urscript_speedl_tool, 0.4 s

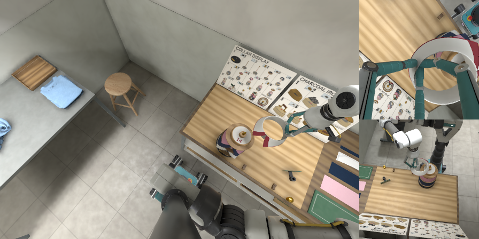R 482 655 198, 1 100 0, -96 1 28, 1, tips 0 -10 199, 5 3 199, -3 3 200. Base. Camera 1037, -1 93 36, 100 1 0

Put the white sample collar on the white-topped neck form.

speedl(in_tool([-0.001, 0.194, 0.080, 0.00, 0.00, -0.67]), a=5)
rq_move(240)
set_thumb([0.000, 0.000, 0.000])
set_index([0.000, 0.000, 0.000])
set_middle([0.000, 0.000, 0.000])
set_base([0.000, 0.000, 0.000])
